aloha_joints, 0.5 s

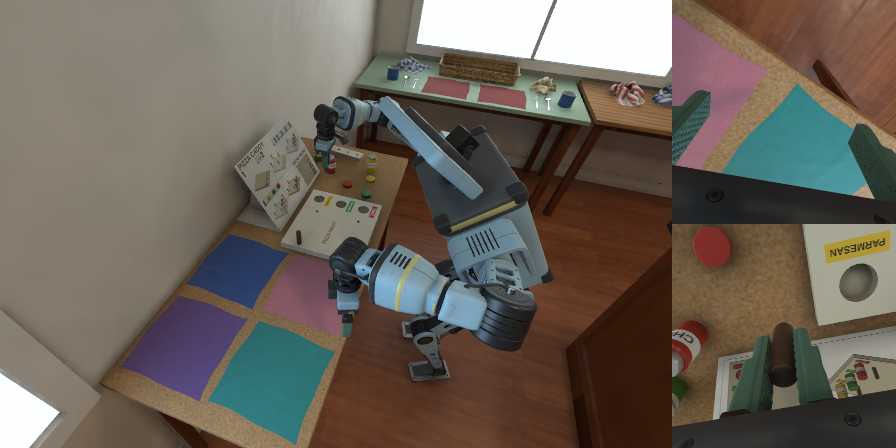R joints 139 59 -91 97 -80 102 -122, 521 -358 943, -1 0 -100, 34 94 0, 17. L joints 1 126 40 105 119 -84 35, 483 353 973, 0 0 -100, 0 100 0, 110. Torso joints 300. Base. Camera 546 836 1749, -5 -72 -69, -100 4 3
[0.009, 2.205, 0.706, 1.825, 2.078, -1.464, 0.616, 1.00, 2.432, 1.036, -1.585, 1.697, -1.398, 1.774, -2.121, 0.15, 0.300, 0.000, 0.000, 0.000]

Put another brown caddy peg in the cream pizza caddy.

[0.012, 2.205, 0.707, 1.824, 2.079, -1.466, 0.616, 1.00, 2.419, 0.773, -1.583, 1.645, -1.370, 1.724, -2.036, 0.00, 0.299, 0.000, 0.000, 0.000]
